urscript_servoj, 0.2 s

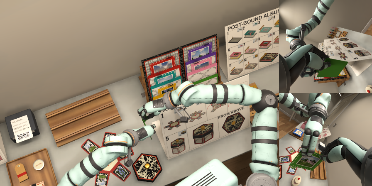R joints 101 56 -65 104 121 -51 15, 484 29 339, 1 32 -95, 33 89 31, 0, tips 13 33 105, 18 42 102, 4 50 105. L joints 72 58 -33 125 107 -70 7, 438 39 314, 35 -27 -90, -1 96 -29, 0, tips 12 -34 104, 20 -43 106, 5 -44 106. Torso joints 210. Base. Camera 11 247 1676, 39 -16 -91, -38 -93 0
servoj([1.7597, 0.9734, -1.1310, 1.8070, 2.1184, -0.8969, 0.2642]) # right
rq_move(255) # right
set_thumb([0.013, 0.033, 0.105]) # right
set_index([0.018, 0.042, 0.102]) # right
set_middle([0.004, 0.050, 0.105]) # right
servoj([1.2629, 1.0087, -0.5755, 2.1780, 1.8711, -1.2213, 0.1162]) # left
rq_move(255) # left
set_thumb([0.012, -0.034, 0.104]) # left
set_index([0.020, -0.043, 0.106]) # left
set_middle([0.005, -0.044, 0.106]) # left
set_torso([0.210])
set_base([0.000, 0.000, 0.0000])

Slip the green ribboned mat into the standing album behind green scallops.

set_thumb([0.014, 0.041, 0.102]) # right
set_index([0.017, 0.038, 0.100]) # right
set_middle([0.004, 0.049, 0.105]) # right
rq_move(254) # left
set_thumb([0.013, -0.042, 0.102]) # left
set_index([0.018, -0.039, 0.104]) # left
set_middle([0.005, -0.040, 0.104]) # left
